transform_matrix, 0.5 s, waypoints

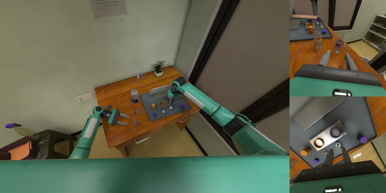R 608 -229 88, 0 0 -100, -7 -100 0, 28. L 480 127 43, -17 -93 -33, -98 18 -1, 49. Base. Head -1 52. Camera 130 -2 776, 62 -1 -79, -2 -100 0
right matrix: 0.997 -0.073 -0.004 0.608 -0.073 -0.997 -0.001 -0.229 -0.004 0.002 -1.000 0.088; gripper: 0.028
left matrix: -0.069 -0.983 -0.169 0.480 -0.327 0.183 -0.927 0.127 0.942 -0.008 -0.335 0.043; gripper: 0.049
base: 0.000 0.000 0.000
head: -0.019 0.903

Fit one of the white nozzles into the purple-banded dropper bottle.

right matrix: 0.997 -0.073 -0.007 0.605 -0.073 -0.997 -0.001 -0.231 -0.006 0.002 -1.000 0.040; gripper: 0.021
left matrix: -0.070 -0.983 -0.169 0.468 -0.327 0.183 -0.927 0.080 0.942 -0.009 -0.335 0.029
